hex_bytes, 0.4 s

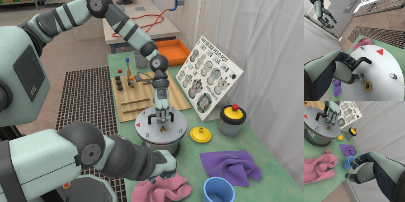R 4 460 267, 0 100 0, 84 0 55, 22, tips 13 22 105, 20 56 105, 5 56 105, -8 34 56. L 10 542 563, -3 100 1, -13 -1 99, 29, tips 13 -18 104, 18 -60 105, 3 -60 105, -10 -61 102. Camera 719, -2 63 77, 100 3 0

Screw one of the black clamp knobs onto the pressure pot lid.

800800800800800800B9980080080080080080080080080080080080080E8016AD800800800A14800800800800800800800800800800800800
